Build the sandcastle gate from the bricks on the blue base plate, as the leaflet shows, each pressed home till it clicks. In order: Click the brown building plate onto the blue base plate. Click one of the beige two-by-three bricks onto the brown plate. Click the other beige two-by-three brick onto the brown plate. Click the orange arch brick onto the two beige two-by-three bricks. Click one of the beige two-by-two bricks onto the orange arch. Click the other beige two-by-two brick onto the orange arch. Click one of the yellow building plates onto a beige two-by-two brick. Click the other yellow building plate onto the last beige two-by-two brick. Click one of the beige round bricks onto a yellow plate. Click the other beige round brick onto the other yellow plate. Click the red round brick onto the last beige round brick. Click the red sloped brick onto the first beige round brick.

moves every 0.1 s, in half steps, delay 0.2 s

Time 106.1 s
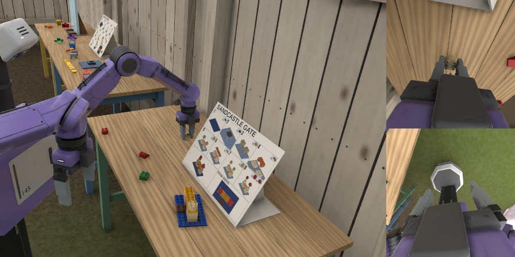C528 R436641421500600500472500404094e380592359 L502692587501600501408501460030e443593547

L474472373497512501500e458458427
L487474372498512499500
L504482372498512499500
L516496369499510502500
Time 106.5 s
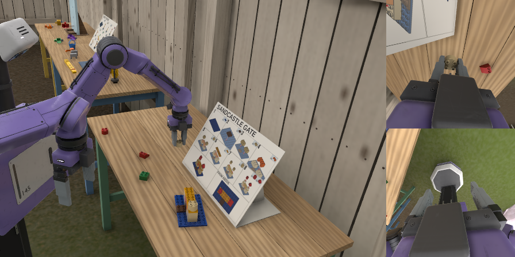C528 R436641421500600500472500404094e380592359 L494688563500600501406501467030e434582531

L526504371499510502500
L532510371499510502500
L534508372498512499500
L532502371498512499500e509514441
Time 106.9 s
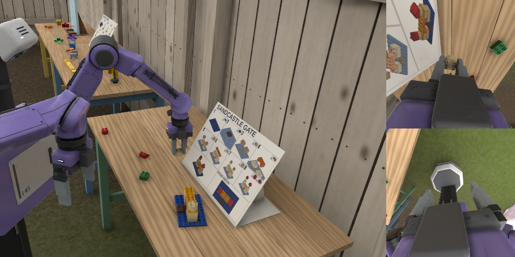C528 R436641421500600500472500404094e380592359 L497687541500600501404500473030e433581520

L530496371498510499500e505514440
L528490372498510499500e502516441
L525488373498510499500
L522486380498510499500
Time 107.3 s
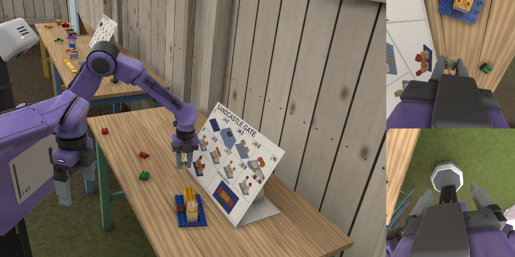C528 R436641421500600500472500404094e380592359 L503687518500600501402500480030e434584509

L519496402500508500500
L513506428500506500500
L508514460
L504514482498502499500
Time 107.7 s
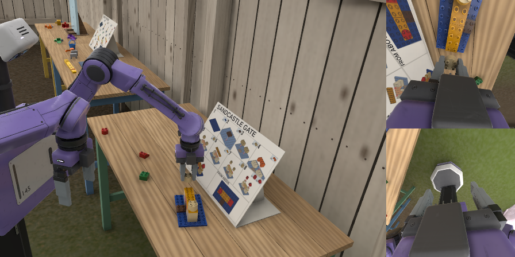C528 R436641421500600500472500404094e380592359 L507685498500600501401500485030e435587502

L501510498
L499506502
hold
hold
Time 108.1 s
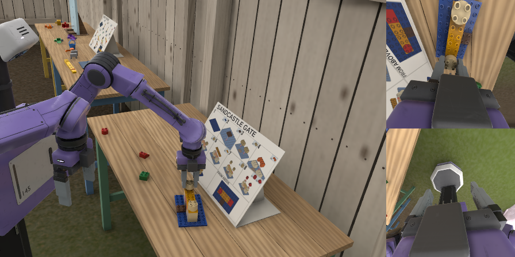C528 R436641421500600500472500404094e380592359 L507688494500600500401500487030e436588501

hold
L500504500
L501506503
L502508501
L502508501
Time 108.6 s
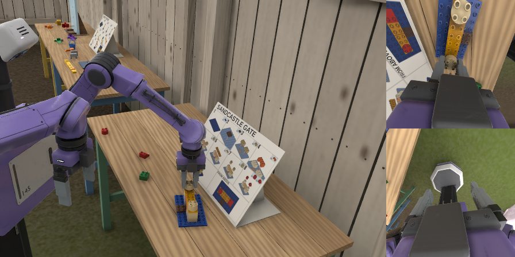C528 R436641421500600500472500404094e380592359 L507688494500600500401501487030e437588501

L500506500
L498504499
L497504501
L500504500
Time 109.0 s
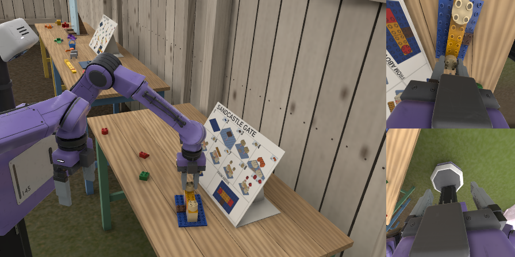C528 R436641421500600500472500404094e380592359 L508690495500600500401501487030e437589501

L500508500
L500512500
L500518500
L500522500
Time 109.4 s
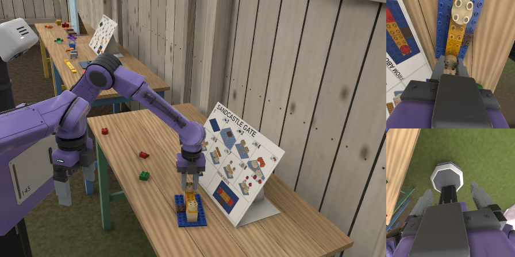C528 R436641421500600500472500404094e380592359 L507690495500600500401500487030e437589501

hold
hold
hold
L500508500
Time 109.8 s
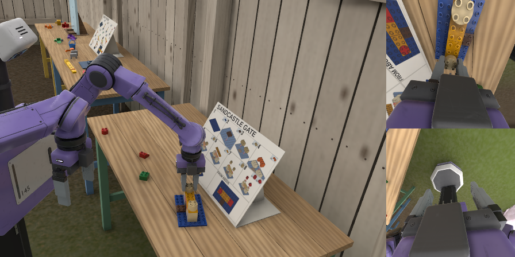C528 R436641421500600500472500404094e380592359 L507691495501600500401501487030e438589501

L500502500499500502518
L500500500
hold
hold
L498494499
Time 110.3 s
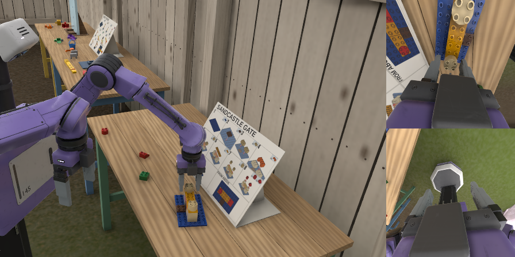C528 R436641421500600500472500404094e380592359 L508691495500600500401500487048e438589501

L500478500e489492494
L497462503
L485458518500492500500
L466468534500482500500
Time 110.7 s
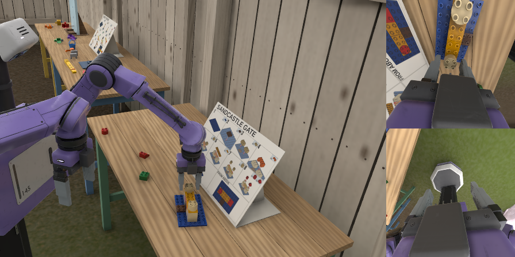C528 R436641421500600500472500404094e380592359 L507688495500600500401500487048e436588501

L446482561500472500500
L430492581500466500500
L423500595500460500500
L419504600502458501500e451472516
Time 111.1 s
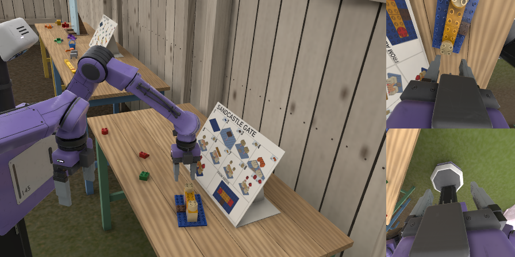C528 R436641421500600500472500404094e380592359 L501684502500600500403500476048e431584502

L422508603502458501500e458478516
L424510604502458501500e464482517
L425512605499458502500e470484523
L427512607499458502500
